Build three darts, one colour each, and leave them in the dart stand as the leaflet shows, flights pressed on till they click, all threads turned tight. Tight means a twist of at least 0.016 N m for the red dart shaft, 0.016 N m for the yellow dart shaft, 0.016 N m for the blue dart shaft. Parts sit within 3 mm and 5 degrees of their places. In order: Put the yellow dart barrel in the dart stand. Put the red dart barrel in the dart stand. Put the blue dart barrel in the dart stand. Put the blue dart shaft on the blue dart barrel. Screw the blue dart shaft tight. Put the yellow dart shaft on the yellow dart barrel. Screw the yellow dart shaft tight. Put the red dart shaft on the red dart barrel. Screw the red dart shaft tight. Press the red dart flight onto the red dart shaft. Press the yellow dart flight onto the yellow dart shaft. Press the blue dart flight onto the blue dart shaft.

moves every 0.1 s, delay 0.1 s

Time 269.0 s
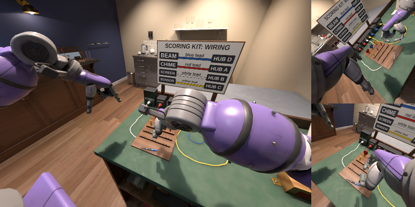C533 R498575320468595502513502599005t518532606i518562607m507544574r490540566e579546264 L452553334499600500426500433070t515512623i515398625m506457574r490460566e383540278 E530533

R493501499501499497500e493494505
hold
R500501500500500500500
hold
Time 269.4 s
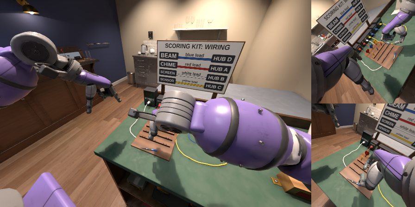C533 R496575319472596503511500599005t518532606i518562607m507544574r490540566e576544266 L452553334499600500426500433070t515512623i515398625m506457574r490460566e383540277 E530533

R500500500
hold
R500509500
R500523500
R500533500
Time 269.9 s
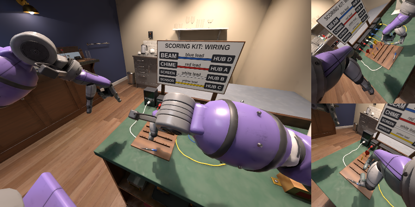C532 R496578319472596503511500599005t518532606i518562607m507544574r490540566e576544266 L452553334500600500426500433070t515512623i515398625m506457574r490460566e383540278 E530533

R500535499500500499500
R500536499
R500536500e499517495
R500526500
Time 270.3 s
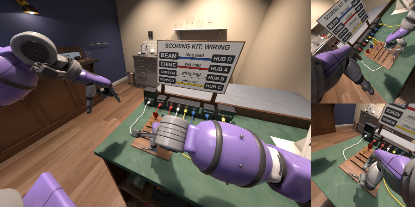C533 R496593319473596503511500599005t518532606i518562607m507544574r490540566e576553264 L452553334500600500426500433070t515512623i515398625m506457574r490460566e383540278 E530533

R500512500
hold
hold
R500501500
R501508500
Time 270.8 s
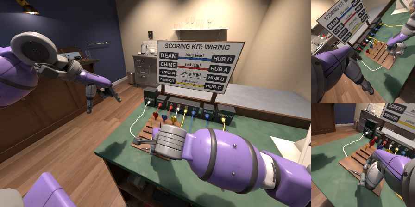C533 R496598319473596503511500599005t518532606i518562607m507544574r490540566e576556263 L452553334499600500426500433070t515512623i515398625m506457574r490460566e383540278 E530533

R501516500
R501516500
R500513500
R500511500
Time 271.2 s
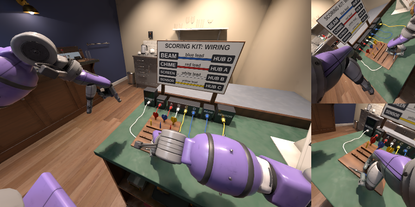C533 R496603319473596503511500599005t518532606i518562607m507544574r490540566e576559262 L452553334499600500426500433070t515512623i515398625m506457574r490460566e383540277 E530533

R500509500
R500505500
hold
hold
